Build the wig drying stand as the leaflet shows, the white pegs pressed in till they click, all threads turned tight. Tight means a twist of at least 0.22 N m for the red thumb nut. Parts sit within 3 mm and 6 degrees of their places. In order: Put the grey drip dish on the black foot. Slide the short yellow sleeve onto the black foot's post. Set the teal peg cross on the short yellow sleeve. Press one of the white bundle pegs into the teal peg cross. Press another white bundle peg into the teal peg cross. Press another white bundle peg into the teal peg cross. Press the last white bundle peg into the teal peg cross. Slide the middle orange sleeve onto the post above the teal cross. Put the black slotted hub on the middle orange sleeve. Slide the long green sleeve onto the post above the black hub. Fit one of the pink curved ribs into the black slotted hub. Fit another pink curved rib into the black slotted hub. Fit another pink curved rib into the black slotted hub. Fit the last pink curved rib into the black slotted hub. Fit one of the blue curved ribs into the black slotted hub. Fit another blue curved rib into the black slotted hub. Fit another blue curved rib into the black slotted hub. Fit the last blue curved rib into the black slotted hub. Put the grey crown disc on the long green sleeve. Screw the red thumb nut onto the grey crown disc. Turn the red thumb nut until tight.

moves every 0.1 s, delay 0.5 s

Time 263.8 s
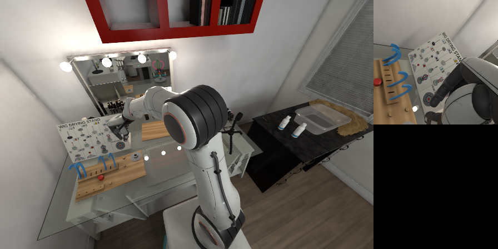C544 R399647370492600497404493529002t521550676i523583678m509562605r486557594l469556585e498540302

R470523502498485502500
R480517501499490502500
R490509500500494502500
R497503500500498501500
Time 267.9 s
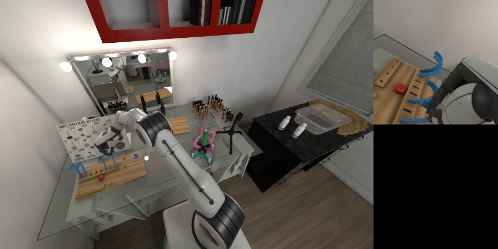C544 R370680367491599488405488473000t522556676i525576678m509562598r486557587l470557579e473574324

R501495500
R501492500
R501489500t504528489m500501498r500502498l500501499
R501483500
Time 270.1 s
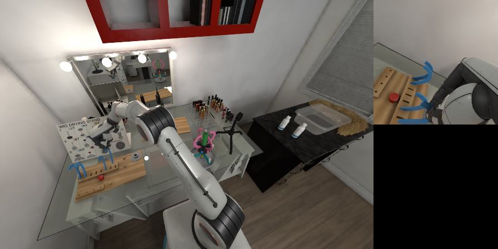C544 R372660367490599488402488482000t522556676i524576678m509564589r486560580l469560572e481559317

R520458501501522498500
R520462501500521498500
R520466500500520499500
R518469500501519499500
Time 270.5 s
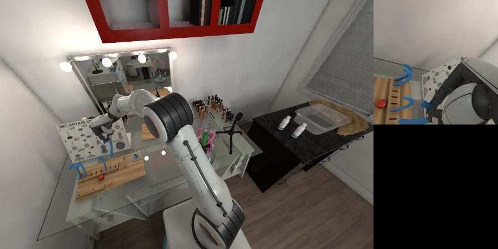C544 R382639369485599493403487521000t522556676i524576678m509564589r486560580l469560572e496541301

R518472501501519498500
R519479502501520498500
R519486502500521498500
R519489502500521498500
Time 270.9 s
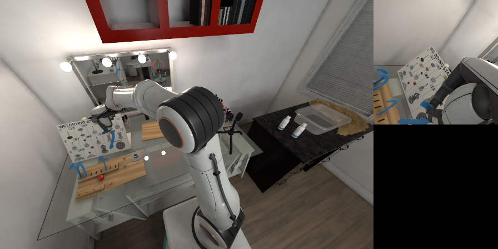C544 R391622370485599498416488552000t522556676i524576678m509564589r486560580l469560572e506534289

R520492502501522498500
R523498503501526498500
R525502503500529498500
R528504504500533498500
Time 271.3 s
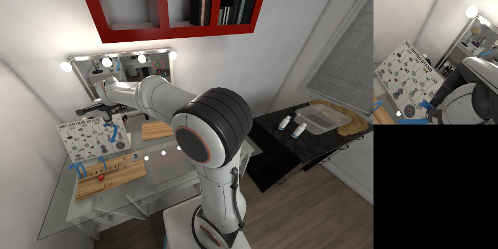C544 R398611371485599503435488575000t522556676i524576678m509564589r486560580l469560572e513531282

R534505505500539498500
R537507506500543498500
R538508506500544498500
R538509506499545497500
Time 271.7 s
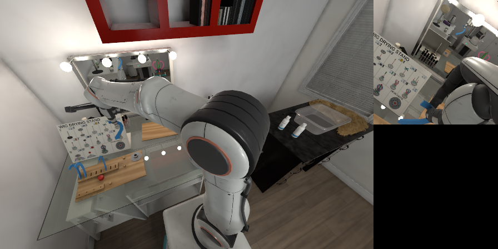C544 R407610372488599508466489593000t522556676i524576678m509564589r486560580l469560572e515530279

R538508506499545497500
R539509506498545497500
R539509506498545498500t505528488r499501499
R539509506498545498500
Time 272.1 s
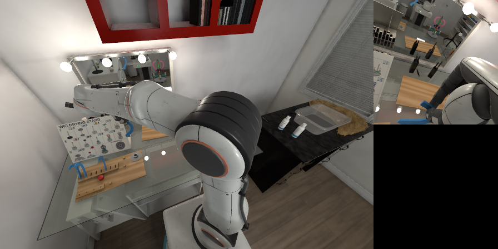C544 R422612374494599512524490597000t522556676i524576678m509564589r486560580l469560572e509531281

R539509506498545498500
R540509506498545499500
R540509506498545499500
R540509506498545500500
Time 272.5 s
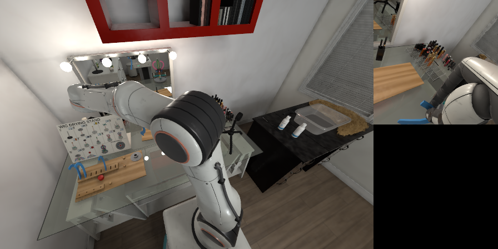C544 R440616376504599511579490561000t522556676i524576678m509564589r486560580l469560572e498536290

R540510506498545500500
R541510506499545501500
R541510505500544503500
R543510505501544503500
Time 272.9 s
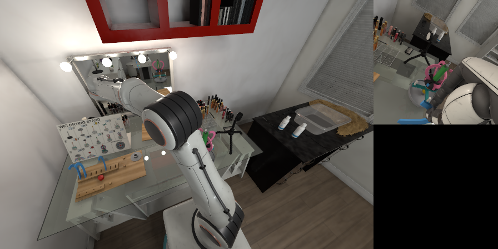C544 R457619379509599505600491498000t522556676i524576678m509564589r485561579l469560572e493543303

R542509505500545502500
R541508505498544501500
R542507505497544501500
R540507505497542502500
